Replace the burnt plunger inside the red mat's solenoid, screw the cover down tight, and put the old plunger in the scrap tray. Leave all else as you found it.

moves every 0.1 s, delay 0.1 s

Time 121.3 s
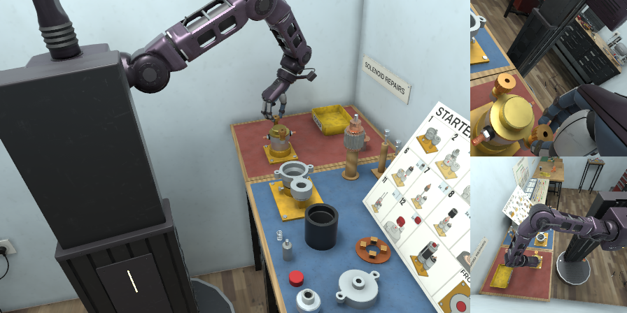C534 R519632498500600500416500445016t514524605i520553605m504553605r492533549l482533544e508539479

R498500499500434500500m500491496r499501499l500501499e489492517
R498500499500434500500
R498500499500434500500
R498499499499434500500
R499499499499433500500r500501499l500501499
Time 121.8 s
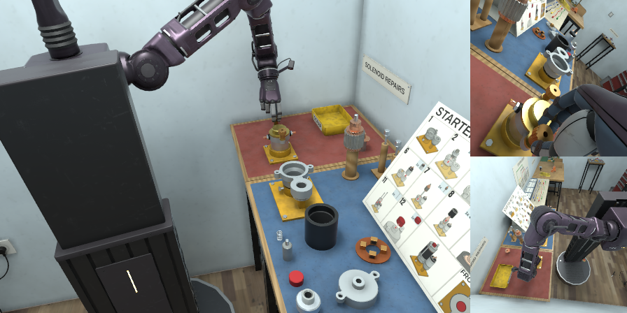C534 R519632498500600500513500401016t513525605i520553605m504554605r491534548l482534543e502534486

R499499499500434500500
R499499499500433501500
R499498499499434501500
R499498499499436500500
R498497499500439500500
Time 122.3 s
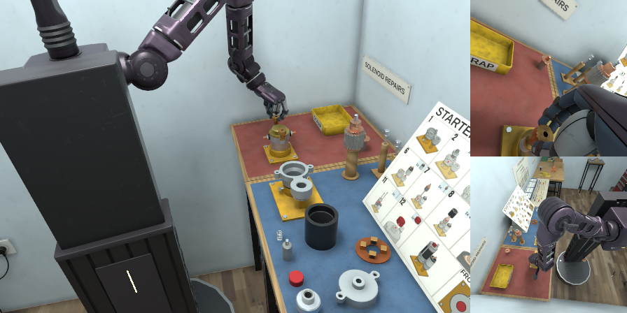C534 R519632499500600499595499468016t513525605i520553605m504554605r492535547l482535543e494525488

R497498498501458500500
R498498498500480500500
hold
R498499501500500500500
hold
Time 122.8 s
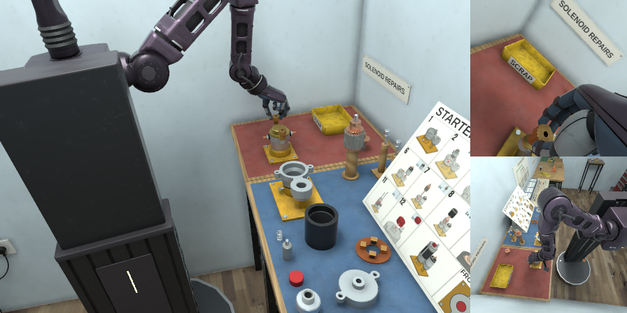C534 R519631498500600499599500516016t512525604i520554605m504554605r492535547l482535543e497522480

hold
hold
hold
R500500499
hold
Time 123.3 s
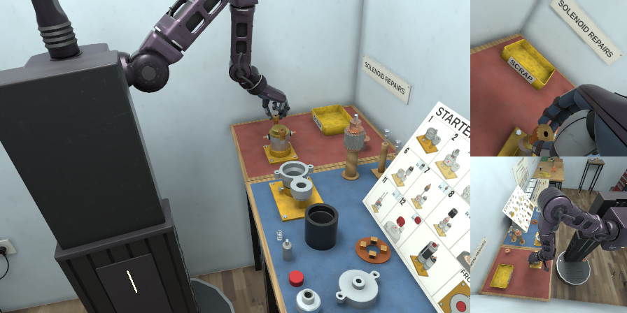C534 R519631498500600500599500515016t512525604i520554605m504555605r492535547l482535543e497522480

hold
hold
R499492500e498494494
R498485502e495489488
R494479512e493486487
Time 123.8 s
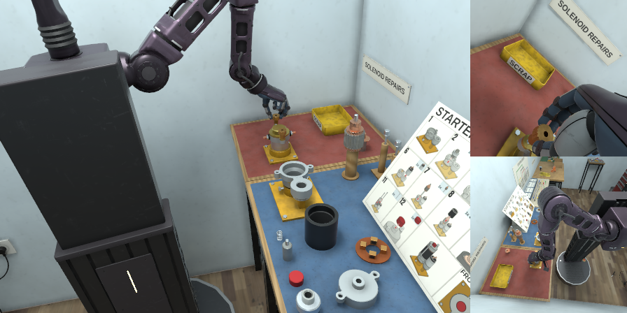C534 R519630498500600500599500515016t512525604i520554605m504555605r492535547l482535543e497522479

R488481523500499500500e496491492
R483496534500498500500e505507504
R481516538500498500500e514526518
R485538530500498500500
R491551519500498500500
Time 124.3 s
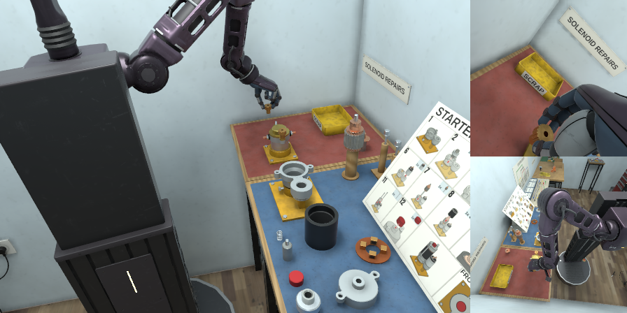C534 R513629512500600500598500517016t512525604i520554605m504555605r492535547l482535543e497522479

R495555508500498500500
R497549503
R498538500501499500500i497489496m501489495r500501500
R499526500
R499513500
